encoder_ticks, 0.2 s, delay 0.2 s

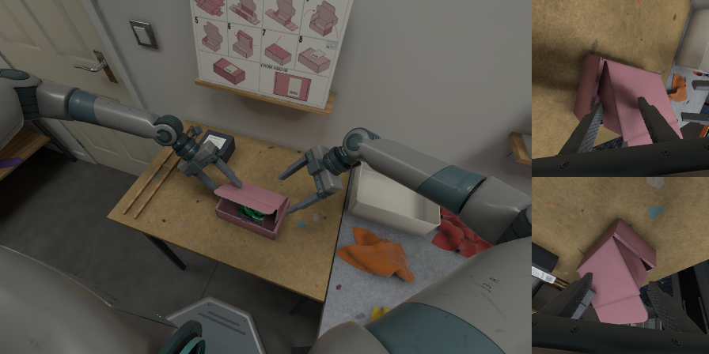R joints 84 49 -104 102 120 -57 95, 546 -153 170, -23 57 -79, -86 -50 -11, 100. L joints 77 41 -105 111 92 -34 81, 529 34 116, -3 -66 -75, 36 -71 61, 65. Torso joints 824. Base. Camera 163 -218 791, 54 19 -82, 34 -94 1
3007,2606,870,3207,3415,1401,3127,100,2919,2520,853,3311,3097,1663,2965,65,824,0,0,2048

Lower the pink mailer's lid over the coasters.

2949,2469,865,2952,3638,1289,3324,107,2920,2520,853,3313,3095,1663,2968,64,823,0,0,2048
